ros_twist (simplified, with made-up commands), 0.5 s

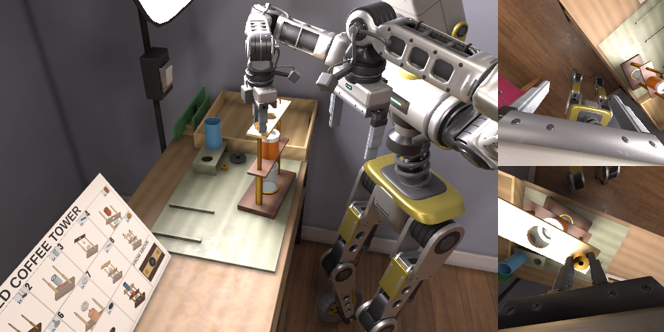R 367 -176 1110, 0 0 -100, 4 100 0, 26. L 312 138 1247, 0 0 -100, 0 -100 0, 110. Base. Camera 728 667 1664, -29 -74 -60, -93 37 -1

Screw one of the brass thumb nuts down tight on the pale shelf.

right_twist: {linear: {x: 0.000, y: 0.001, z: -0.001}, angular: {x: -0.01, y: 0.01, z: -2.24}}
right_gripper: {position: 0.000}
left_twist: {linear: {x: 0.000, y: 0.000, z: 0.000}, angular: {x: 0.00, y: 0.00, z: 0.00}}
left_gripper: {position: 0.110}
cmd_vel: {linear: {x: 0.000, y: 0.000}, angular: {z: 0.000}}
